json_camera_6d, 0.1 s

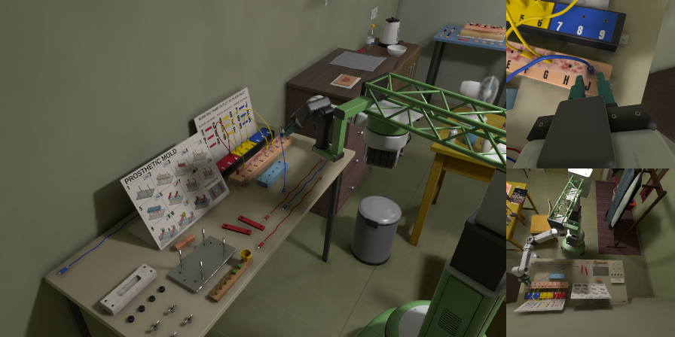R 177 -189 2061, -61 58 53, 17 -56 81, 26. Base. Camera 1086, -1 -82 -57
{"arm": {"position": [0.177, -0.189, 2.061], "rotation": [-0.771, -0.586, -0.249, 0.168, -0.564, 0.808], "gripper": 0.026}, "base": [0.000, 0.000, 0.000]}

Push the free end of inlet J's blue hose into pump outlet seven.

{"arm": {"position": [0.192, -0.190, 2.035], "rotation": [-0.784, -0.599, -0.160, 0.247, -0.537, 0.806], "gripper": 0.026}, "base": [0.000, 0.000, 0.000]}
